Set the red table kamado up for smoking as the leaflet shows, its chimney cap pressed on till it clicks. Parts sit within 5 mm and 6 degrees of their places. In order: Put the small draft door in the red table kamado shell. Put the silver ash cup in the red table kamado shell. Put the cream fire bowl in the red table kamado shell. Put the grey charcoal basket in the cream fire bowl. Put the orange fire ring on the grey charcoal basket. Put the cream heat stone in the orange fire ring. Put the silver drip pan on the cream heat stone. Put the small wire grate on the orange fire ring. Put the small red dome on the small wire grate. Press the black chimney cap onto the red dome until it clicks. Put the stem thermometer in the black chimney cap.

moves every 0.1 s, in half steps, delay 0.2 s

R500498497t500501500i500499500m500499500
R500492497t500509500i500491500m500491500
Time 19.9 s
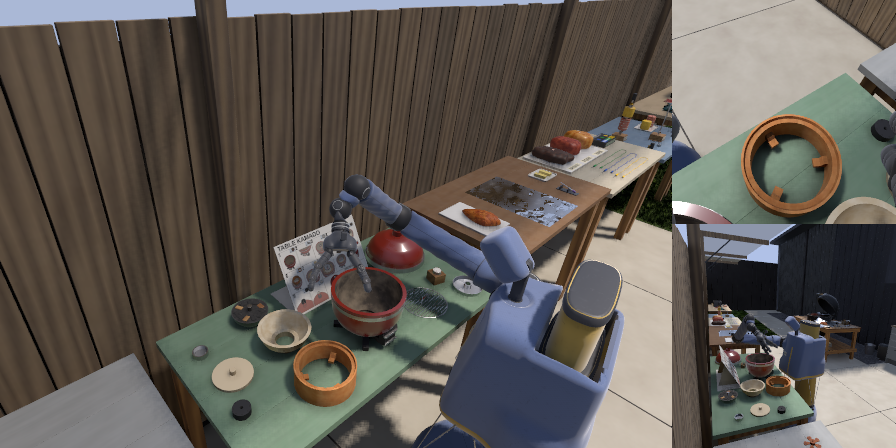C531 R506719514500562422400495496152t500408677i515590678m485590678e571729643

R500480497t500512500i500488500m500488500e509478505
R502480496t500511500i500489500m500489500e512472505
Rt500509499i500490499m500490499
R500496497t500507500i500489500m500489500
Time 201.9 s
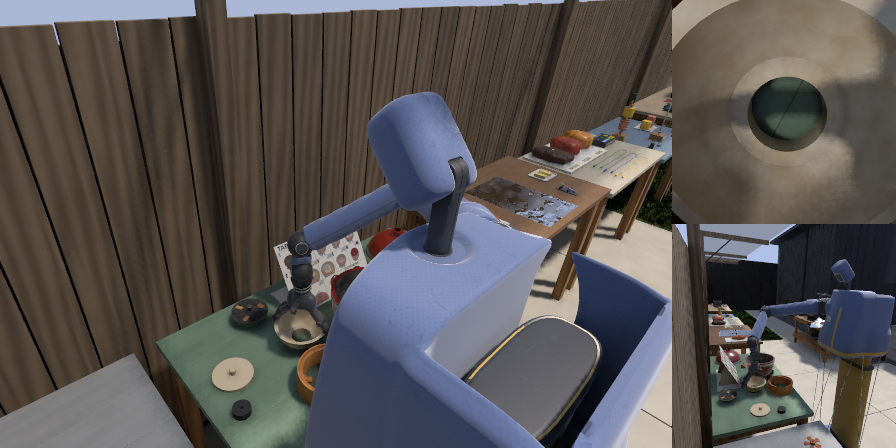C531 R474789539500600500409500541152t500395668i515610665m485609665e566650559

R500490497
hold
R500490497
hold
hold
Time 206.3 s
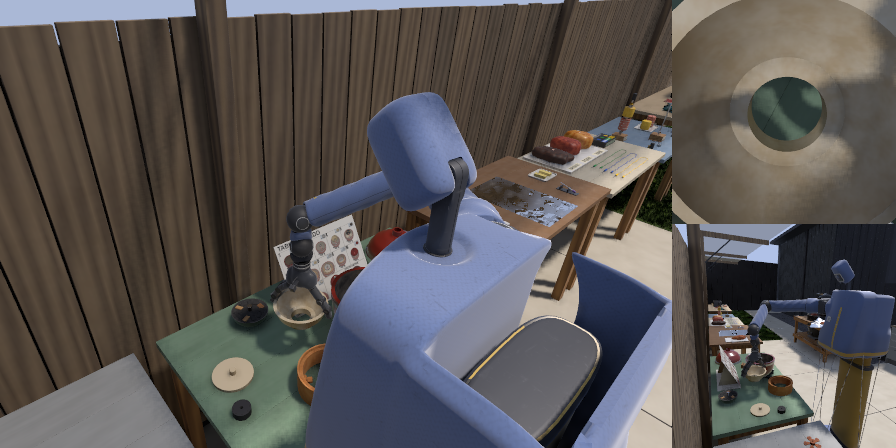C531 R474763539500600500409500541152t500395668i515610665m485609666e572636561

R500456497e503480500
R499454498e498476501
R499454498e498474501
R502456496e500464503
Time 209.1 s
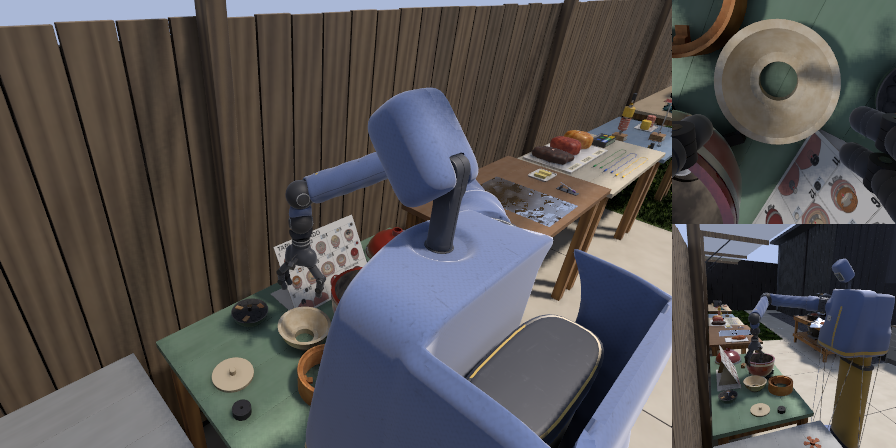C531 R474742539500600500409500541098t500435677i515558678m485554678e573620561

Rt500505500i500495500m500495500
Rt500505500i500495500m500495500
Rt500505500i500495500m500495500
Rt500505500i500495500m500495500
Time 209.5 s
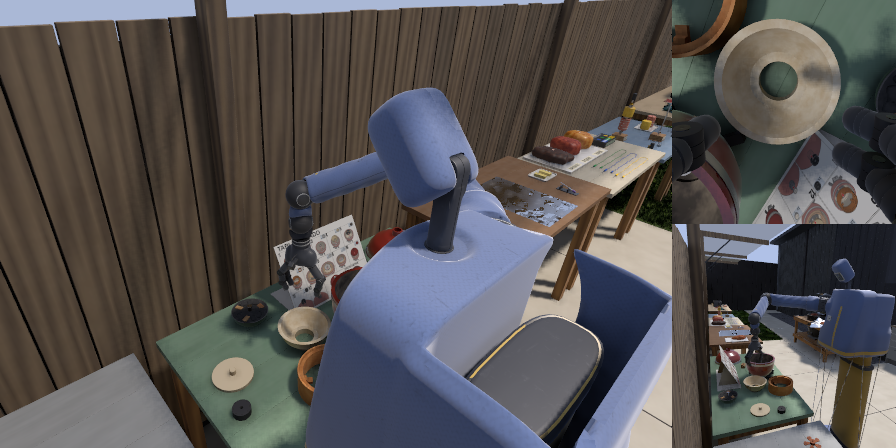C531 R474742539500600500409500541086t500441677i515552678m485548678e573620561

Rt500505500i500495500m500495500
Rt500505500i500495500m500495500
Rt500505500i500495500m500495500
Rt500505500i500495500m500495500
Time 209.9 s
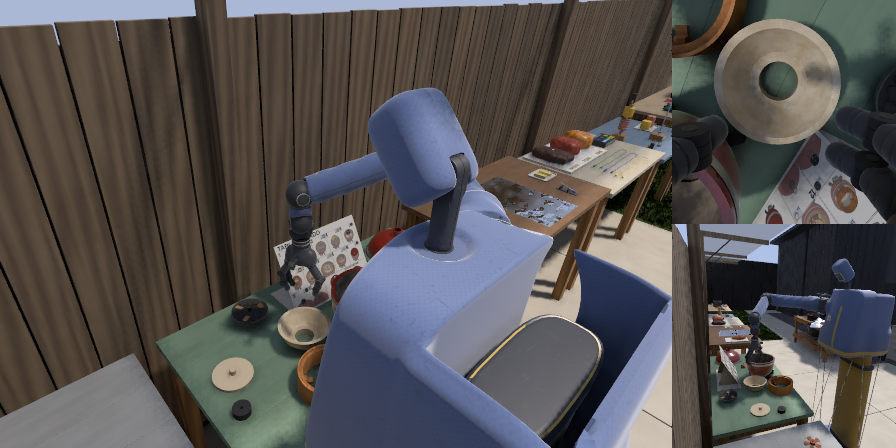C531 R474742539500600500409500541076t500446676i515547678m485544678e573620561

Rt500505500i500495500m500495500
Rt500505500i500495500m500495500
Rt500505500i500495500m500495500
Rt500505500i500495500m500495500
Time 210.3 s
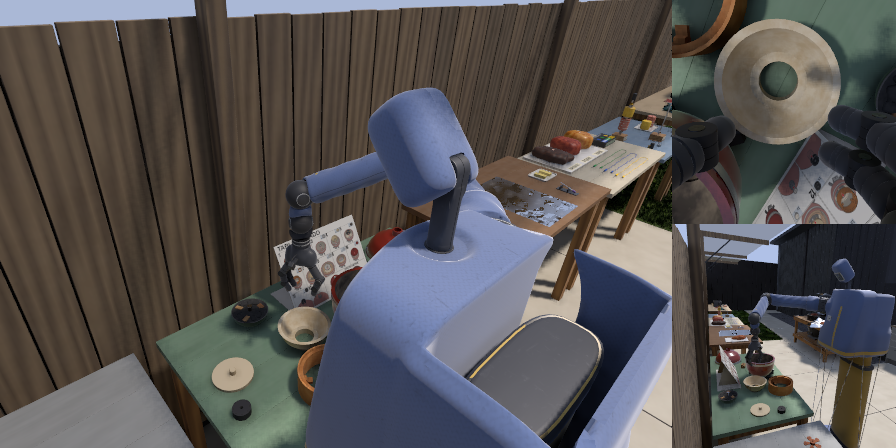C531 R474742539500600500409500541064t500453677i515541678m485537678e573620561

Rt500505500i500495500m500495500
Rt500505500i500495500m500495500
Rt500501500i500503500m500505500
Rt500491500i500513500m500517500
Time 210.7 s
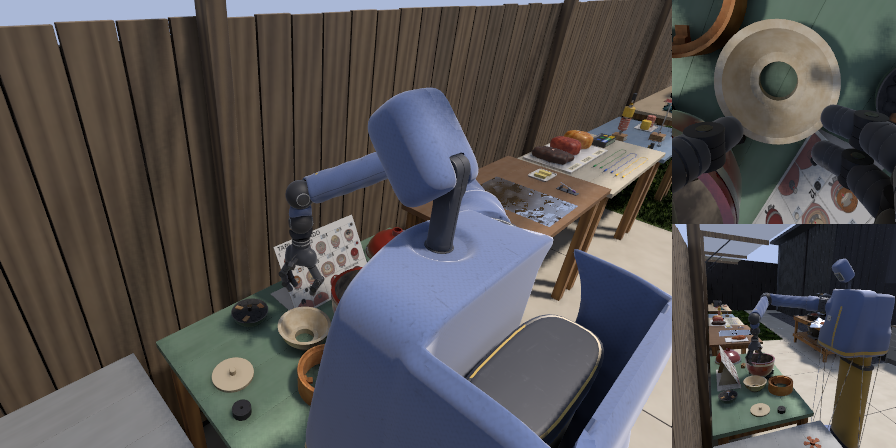C531 R474742539500600500409500541052t500459677i515536678m485532678e573620561

Rt500482500i500521500m500525500
Rt500477500i500525500m500529500
Rt500474500i500525499m500528500
Rt500472500i500529500m500523500
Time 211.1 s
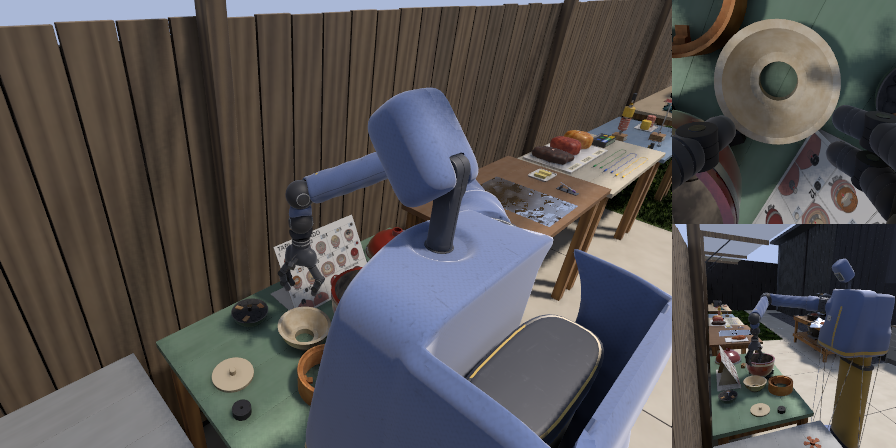C531 R474742539500600500409500541087t500444677i515553679m485554678e573620561

Rt500472499i500529499m500523500
Rt500472495i500529495m500524496
Rt500475490i500525490m500526491
Rt500475484i500523488m500527487
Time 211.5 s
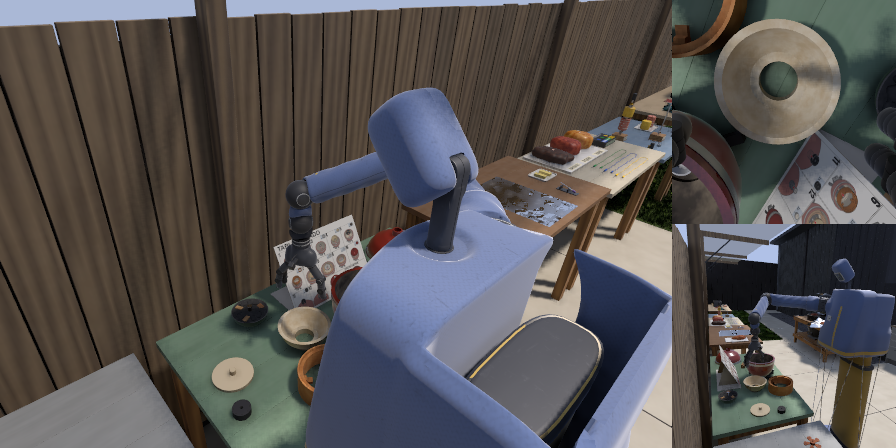C531 R474742539500600500409500541152t500409676i515589677m485585678e573620561

R502508496t500481485i500519488m500523487
R505528493t500486488i500516489m500519488
R509550492t500493494
R512570493t500497497
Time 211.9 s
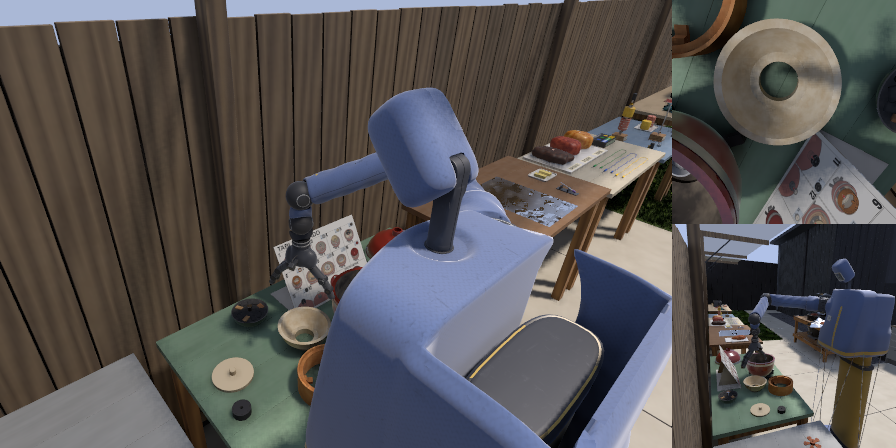C531 R474745539500600500409500540152t500384660i515613664m485613664e573622561

R509580495500500500500e494542499
R506582495
R501580494
R499576496
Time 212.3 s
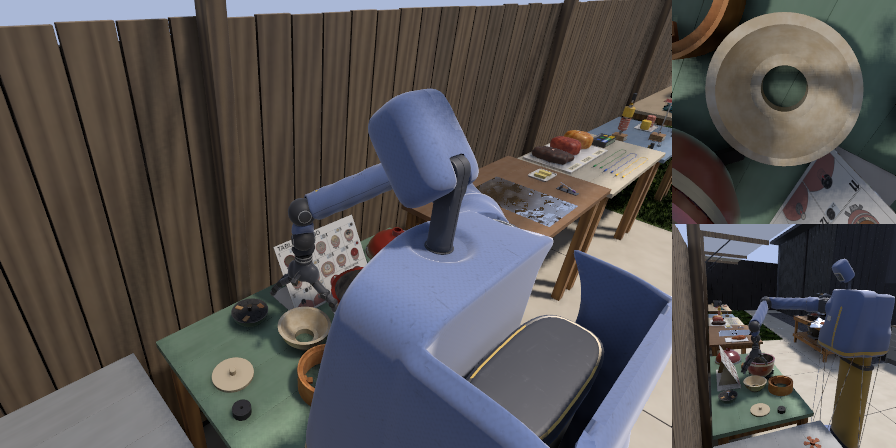C531 R476763538501600500409501540152t500381657i515618660m485619660e571631561

R502566496e489538496
R500550497
R500530497
hold
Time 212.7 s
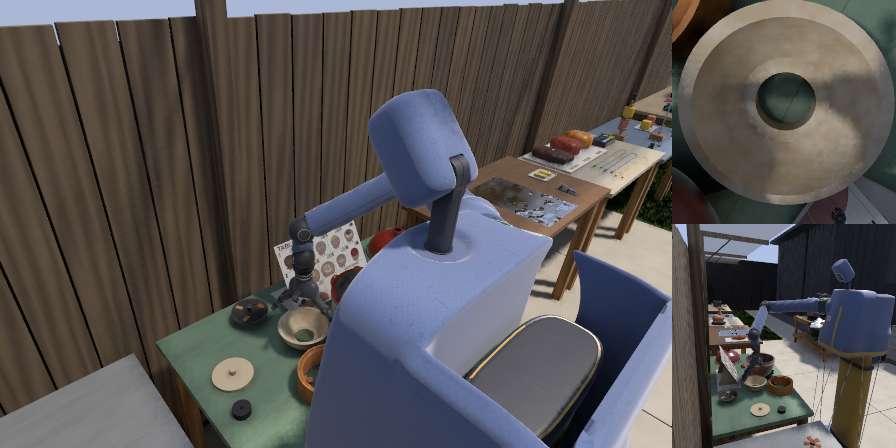C531 R476778538501600499409501540152t500381657i515618660m485619660e568639560

hold
hold
hold
R499512498t500501501i500499501m500499501
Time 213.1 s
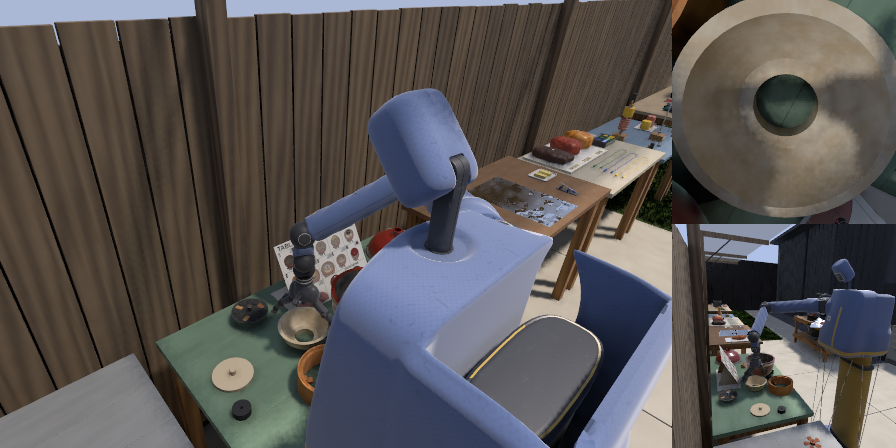C531 R476779538500600500409500540152t500381657i515618660m485619660e568641560

R499526498t500506504i500495503m500495503
R500530497t500502501i500498501m500498501
R503524497t500506505i500495504m500495504
R503514497t500499500i500499501m500499501
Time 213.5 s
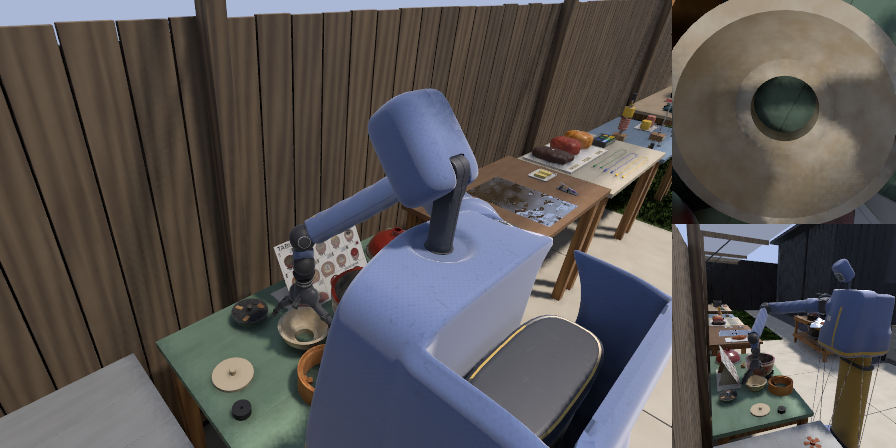C531 R476784538500600500409500540152t500385659i515615662m485615662e567644559

R500502497t500504503i500495503m500495503
Rt500499499i500501499m500501499
Rt500504503i500498501m500498501
Rt500501502i500498501m500498501
hold
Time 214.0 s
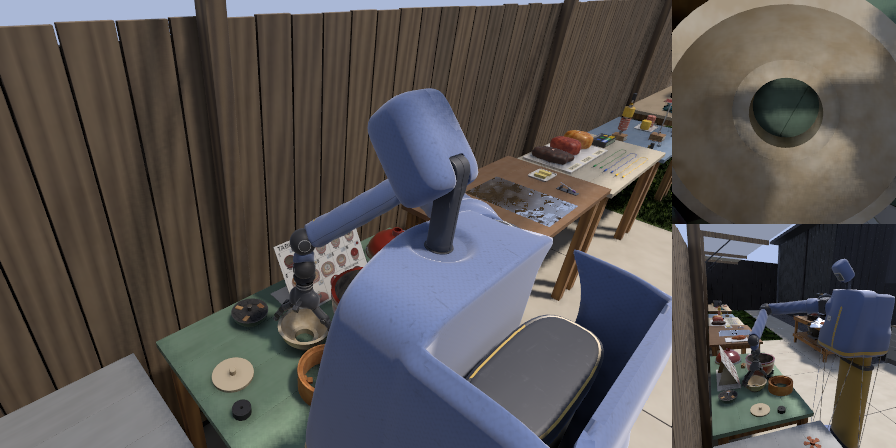C531 R476786538500600500409500540152t500387661i515613664m485613664e567645559

Rt500502502i500497501m500497501
Rt500505504i500493505m500494504
Rt500505504m500494505
Rm500495504
Rt500504503i500501499m500501499
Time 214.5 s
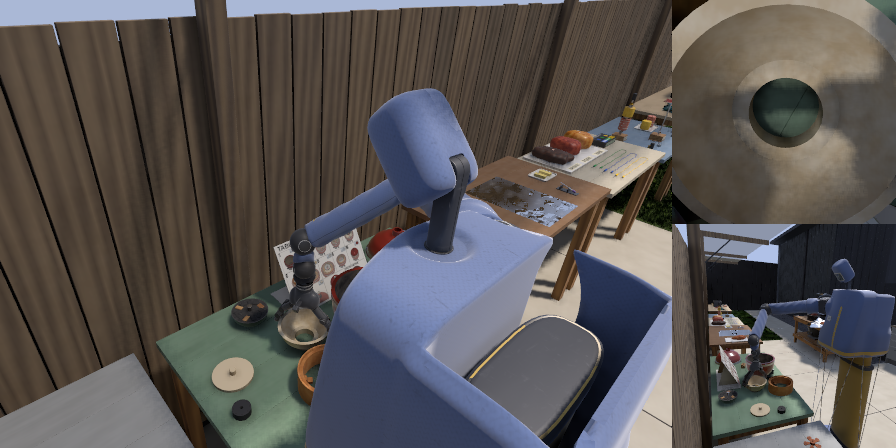C531 R476786538500600500409500540152t500391665i515608667m485608666e567645559

Rt500501501i500497502m500496502
Rt500508505i500491505m500490506
Rt500515507i500483508m500482509
Rt500520509i500481509m500480510
Ri500482508
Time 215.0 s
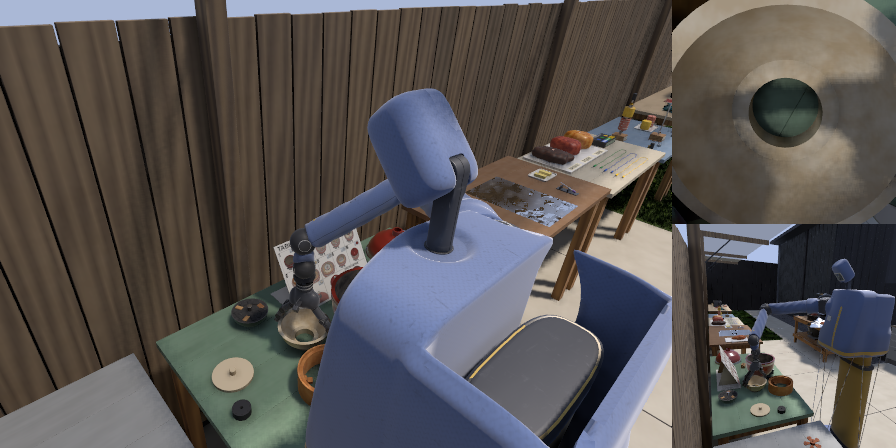C531 R476786538500600500409500540152t500394668i515606669m485607668e567645559

Rt500521509i500481508m500480509
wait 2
R502504496
R502508496
R502510496
R502514496
R502518496
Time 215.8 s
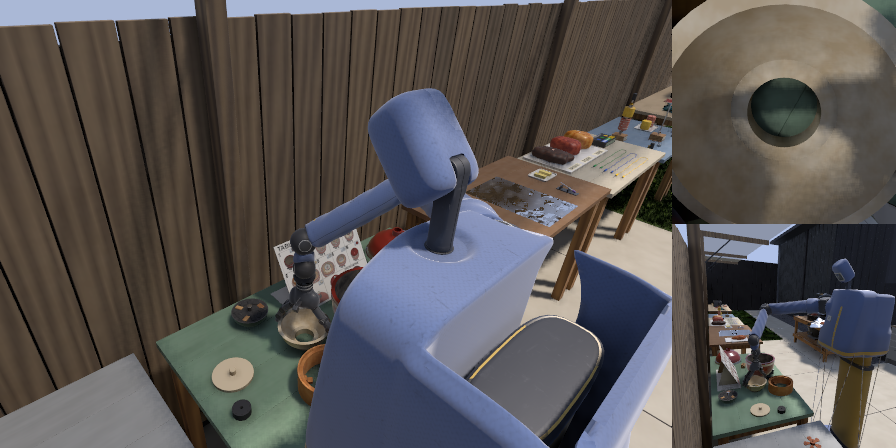C531 R476786538499600500409499541152t500394667i515604669m485606669e567645559

R502522496
R503526495
R503528495
R503526495
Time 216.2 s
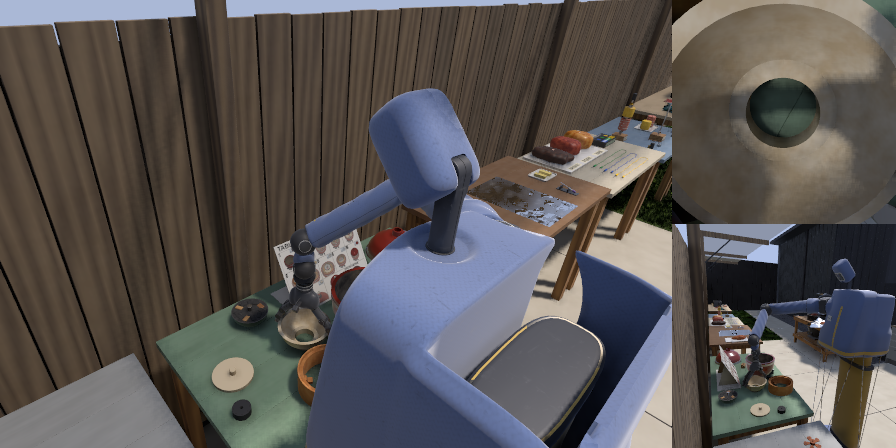C531 R476787538499600500409499541152t500393666i515604669m485605669e567646559

hold
hold
R503526495
R503530495
R505532493e489514496
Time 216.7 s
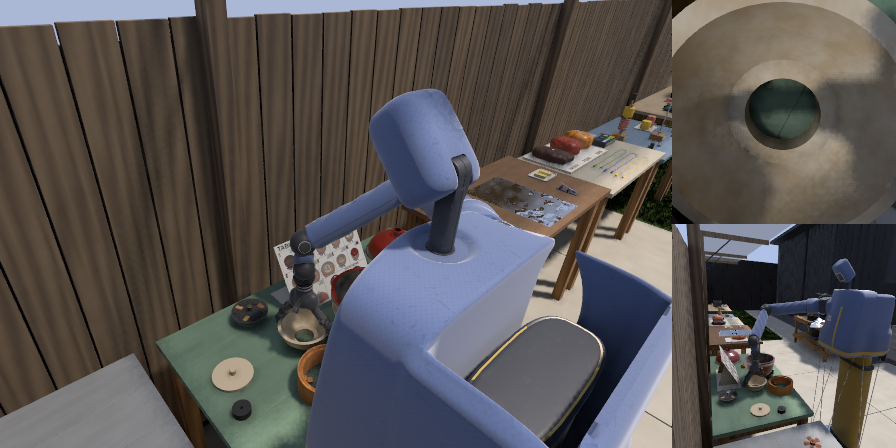C531 R476788538499600500409500541152t500392666i515604669m485605669e567646559

R505532493
hold
hold
hold
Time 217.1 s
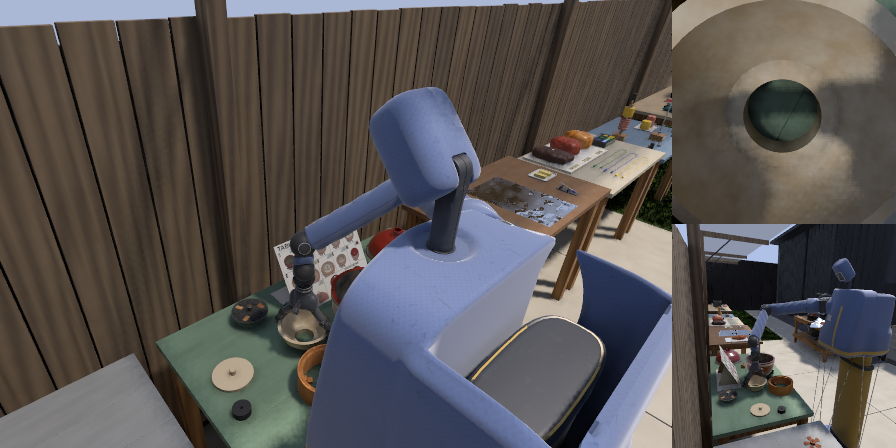C531 R476789538500600500409500541152t500391664i515605668m485606668e566647559

R505528493
R505532493
R505534493
R505536493
hold
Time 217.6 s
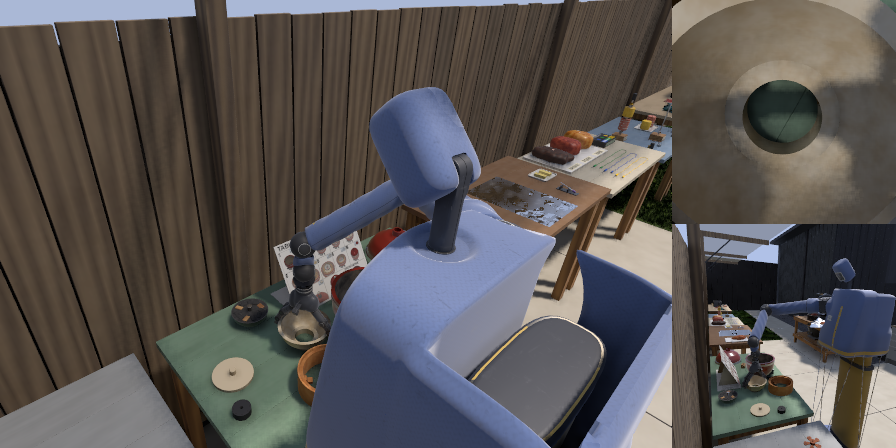C531 R476790538499600500409500541152t500390664i515605668m485607667e566647559

hold
R505530493
R505526493
R505522493
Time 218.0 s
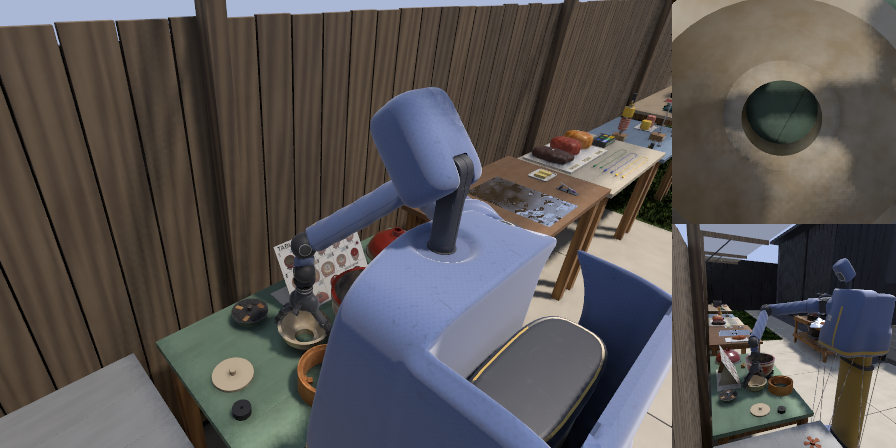C531 R476791538499600500409499541152t500390664i515605668m485607667e566648559

R505518493
R505514493
R505510493
R505508493
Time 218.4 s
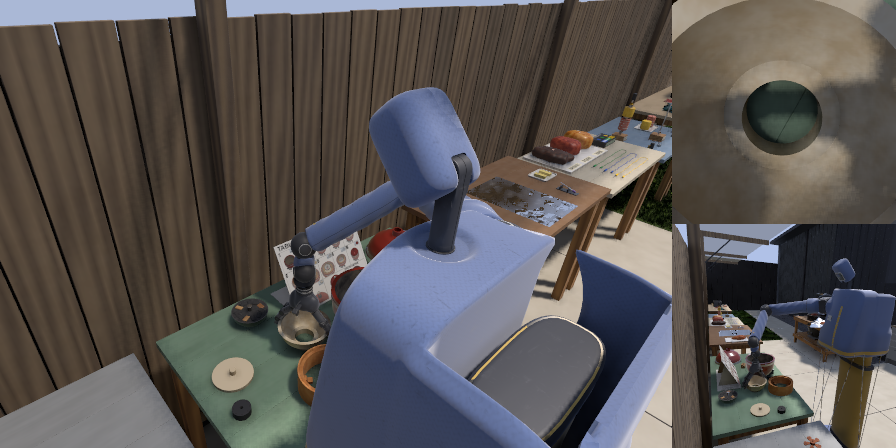C531 R476790538499600500409499541152t500390664i515605668m485607667e567647559

R505506493
R503504495
R503502495
hold
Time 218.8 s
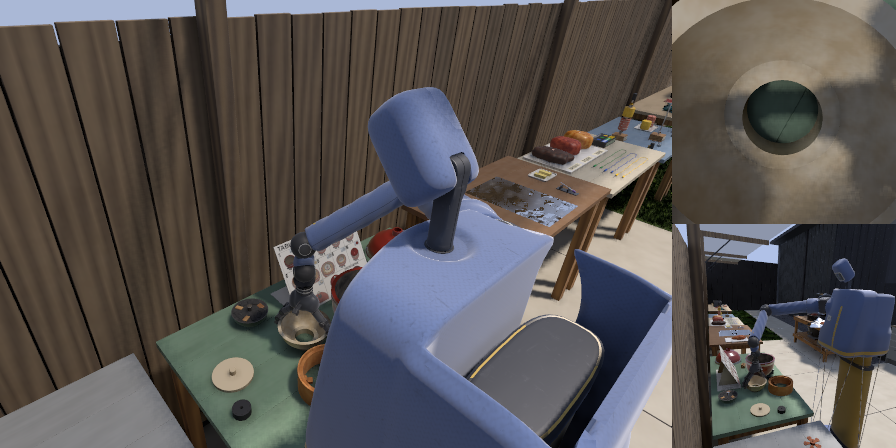C531 R476790538499600500409499541152t500391664i515606668m485607667e567647559

hold
R503502495
R503500495
R503498495
hold
R502496496
hold
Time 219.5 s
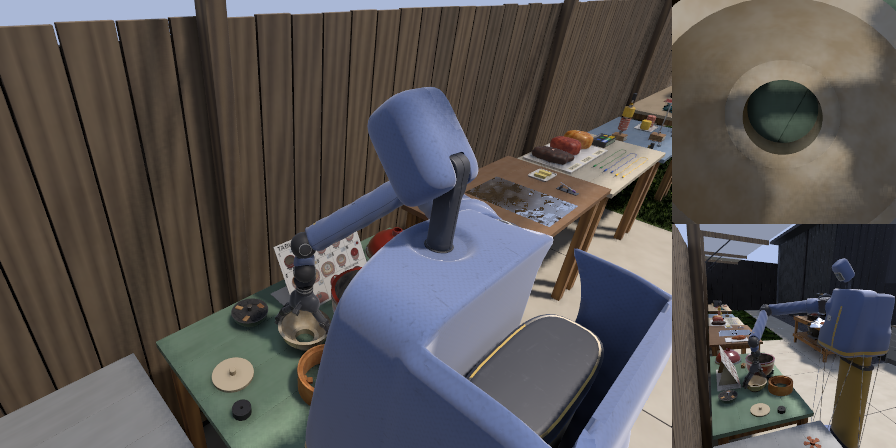C531 R476790538499600500409499540152t500391664i515606668m485607667e567647559

R499494498
hold
R499492498
hold
R499492498
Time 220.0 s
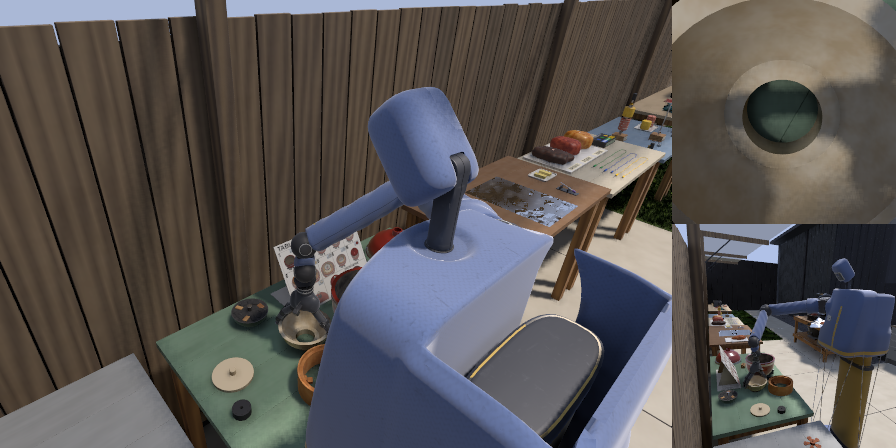C531 R477790538500600500409500540152t500391664i515605668m485607667e567647559

R499490498
hold
hold
R499488496
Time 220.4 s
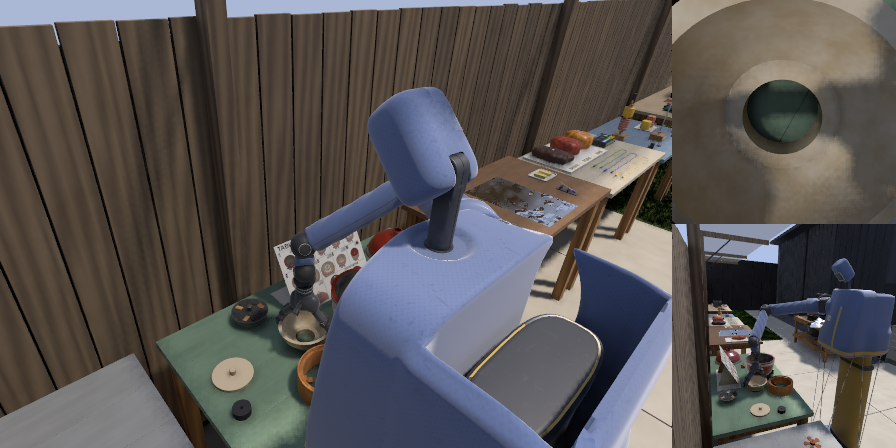C531 R477790538500600500409500540152t500391664i515605668m485607668e567647559

hold
hold
hold
hold
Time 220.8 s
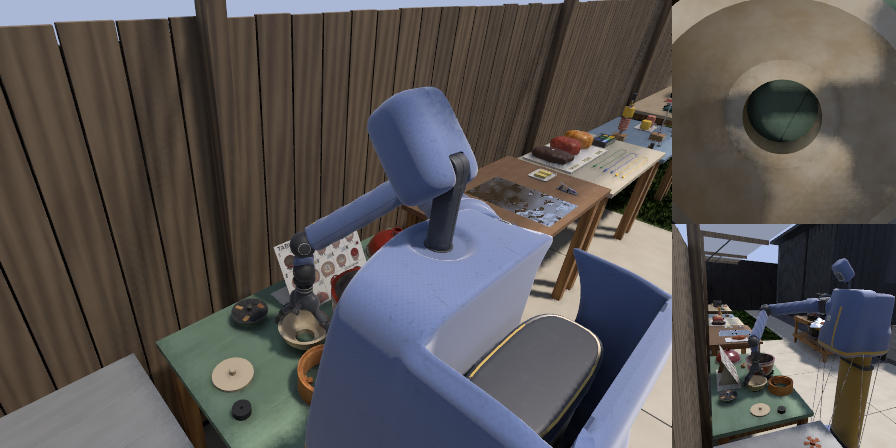C531 R476789538500600500409500540152t500390664i515605668m485607668e567647559

hold
hold
R500490497
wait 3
R499492498
hold
hold
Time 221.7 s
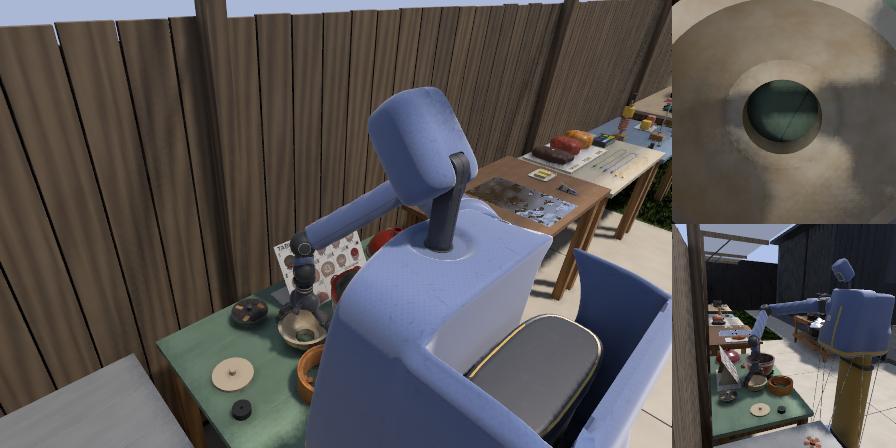C531 R476789538500600500409500540152t500390664i515605668m485607668e567647559

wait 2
R497490497
hold
R496492498
hold
R497490497
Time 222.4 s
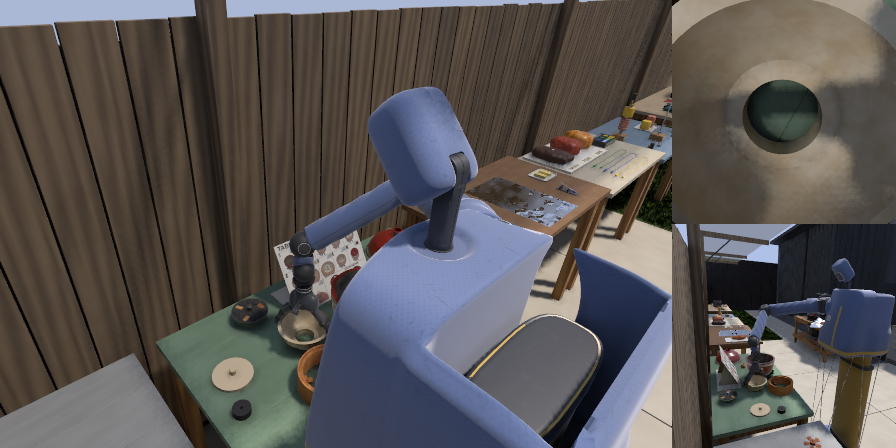C531 R476789538500600500409500540152t500390664i515605668m485607668e566647559

R497490497
R496490498
R496492498
R495492497
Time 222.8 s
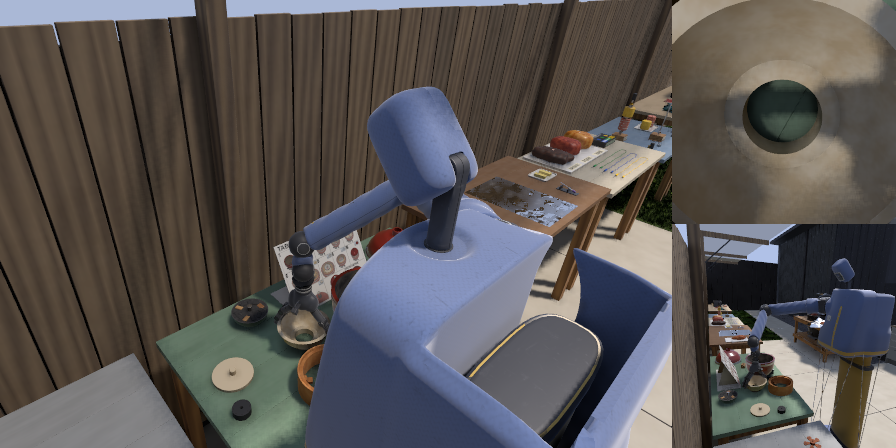C531 R475789538500600500409500540152t500390664i515605668m485607668e566647559

hold
R497490497
R497490497
R495490497
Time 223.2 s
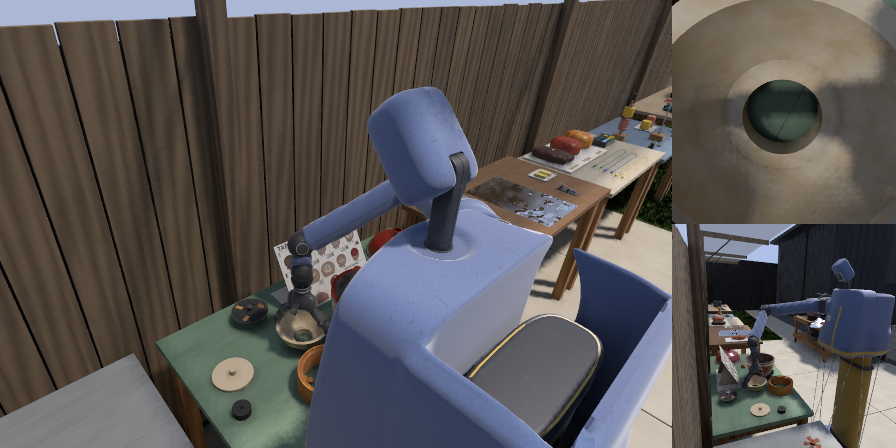C531 R474789538500600500409500540152t500390664i515605668m485607668e565647559

R495492497
hold
R497492497
R496490498
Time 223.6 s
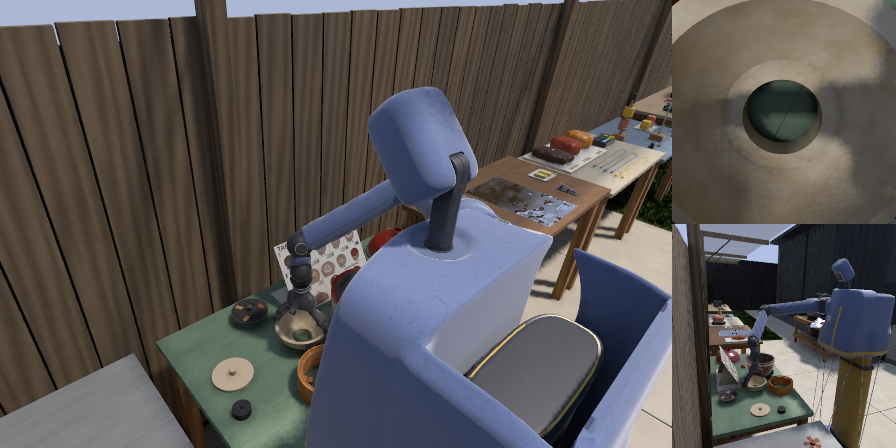C531 R474789538500600500409500540152t500390664i515605668m485607668e564647559

hold
R497490497
hold
R497492497
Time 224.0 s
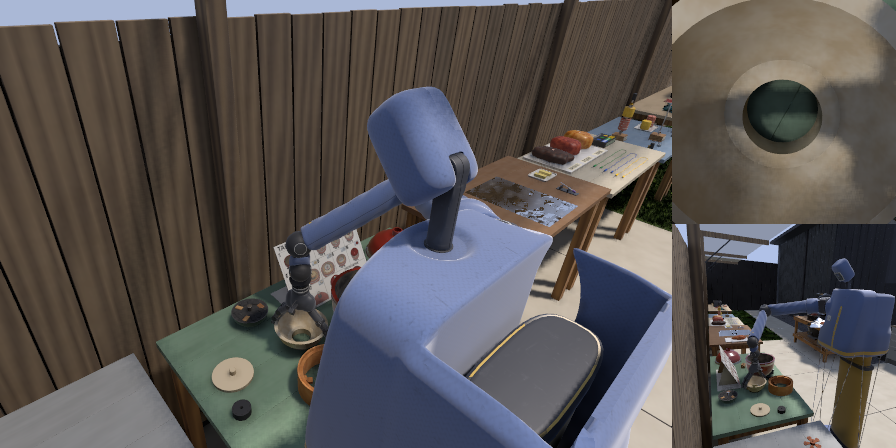C531 R473789538500600500409500540152t500390664i515605668m485607668e564647559

hold
R497490497
hold
hold
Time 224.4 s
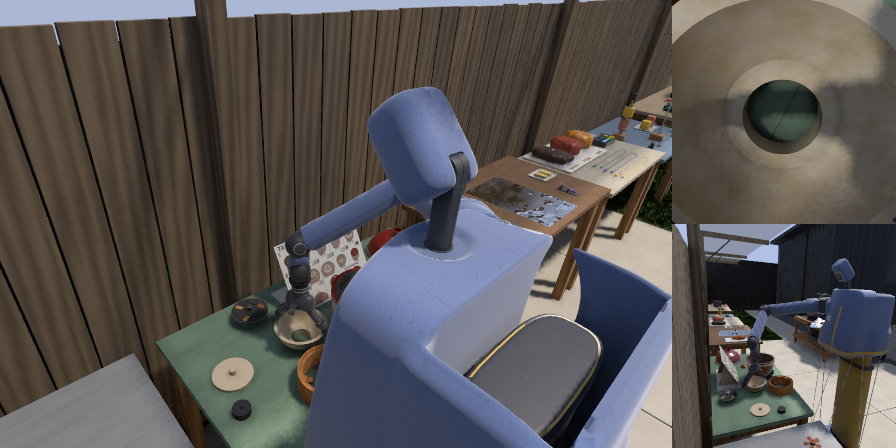C531 R473789538500600500409500540152t500390664i515605668m485607668e563647558

hold
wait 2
R500488497
R500486497
R499484498e496492501
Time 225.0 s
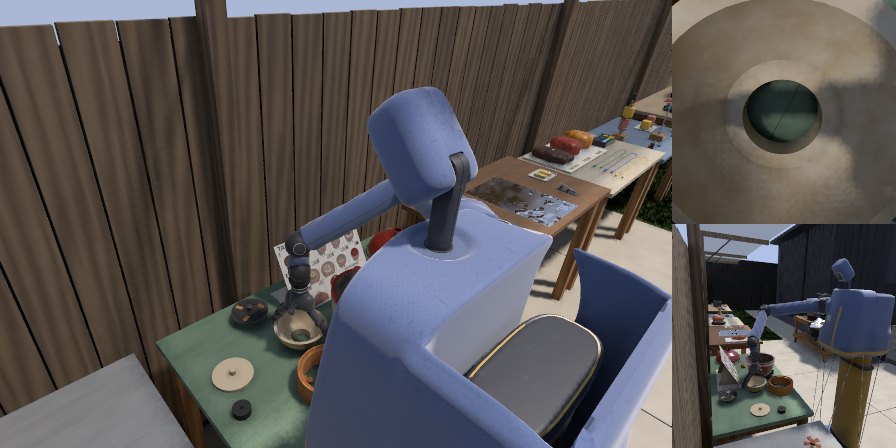C531 R472789538500600500409500540152t500390664i515605668m485607668e563647559

R500482497e496490501
R500480497t500524512i500480510
R500482497
R500482497
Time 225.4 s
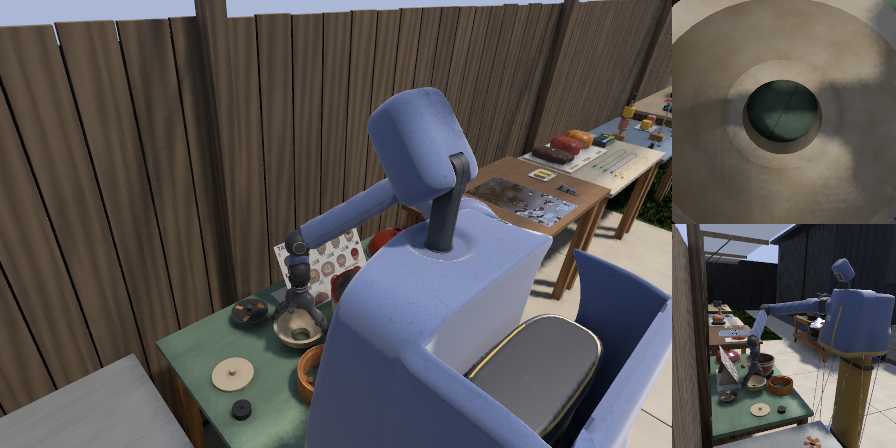C531 R472787538500600500409500540152t500390664i515605668m485607668e563645559

R500482497
R500482497
R500482497
R499476498
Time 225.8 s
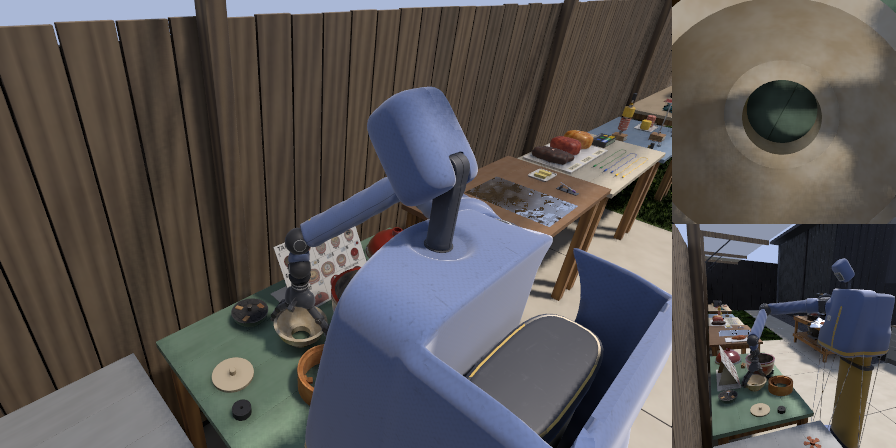C531 R472786538500600500409500540152t500390664i515606668m485607668e564645559

hold
R500486497
hold
hold
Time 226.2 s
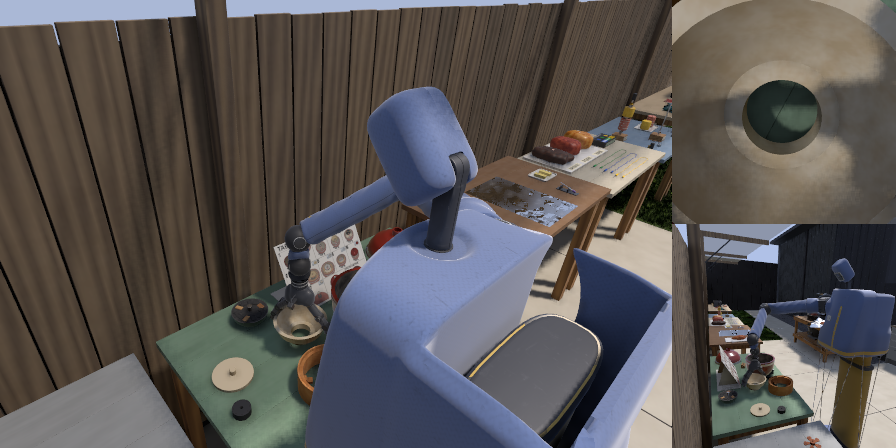C531 R472783538500600500409500540152t500390664i515606668m485607668e564644559

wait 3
R499488498
R499486498
R499484496
R501482494
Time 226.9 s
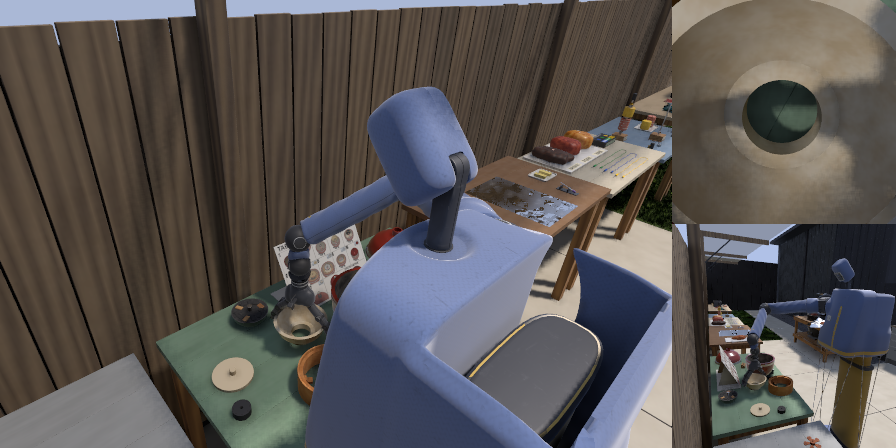C531 R472783538500600500409500540152t500390664i515606668m485607668e564643559

R500482497
R500482497
R500482497
R500482497
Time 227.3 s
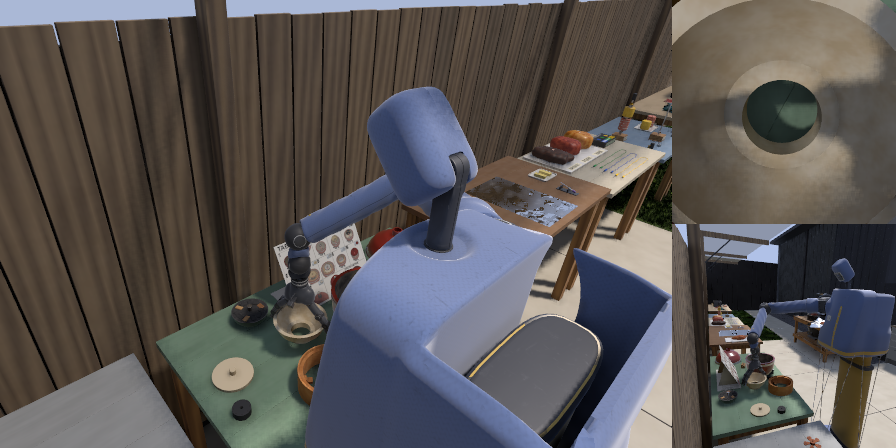C531 R472781538500600500409500540152t500390664i515606668m485607668e565642559

R500482497
R500482497
R500482500
R499484498
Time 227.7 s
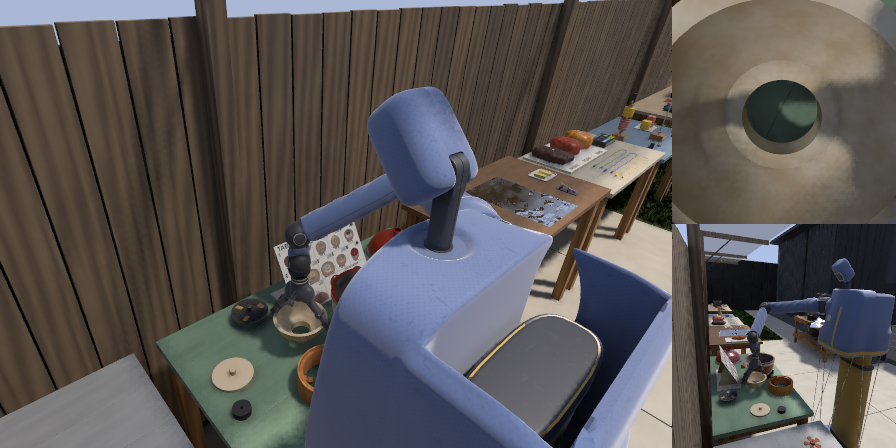C531 R472779537500600500409500540152t500390664i515606668m485607668e565642560

R499484498
R500486497
R500488497e496494501
Re494496499
